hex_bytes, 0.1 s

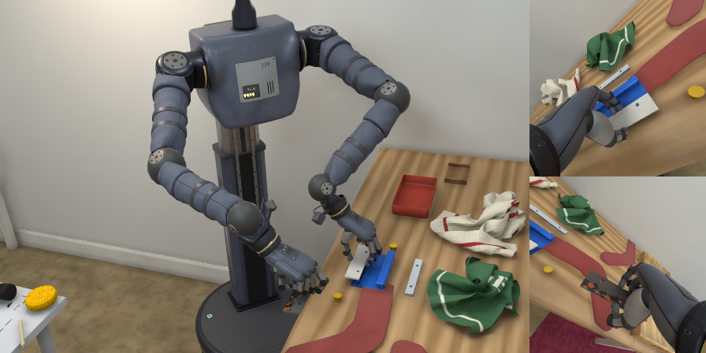R 24 882 1068, 7 100 -3, 93 -8 -36, 21, tips 16 22 107, 17 70 108, 6 45 63, -10 43 56, -22 42 51. L 182 991 1331, -2 100 2, -94 -2 35, 34, tips 14 -23 124, 24 -71 125, 6 -72 125, -10 -43 56, -22 -42 51. Camera 1025, -3 48 88, 100 7 0

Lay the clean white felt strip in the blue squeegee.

800800800800800800F1C8008008008008008008008008008008008008008008007FC8078398558137E4CC1800800800800800800800800800800800800800800800
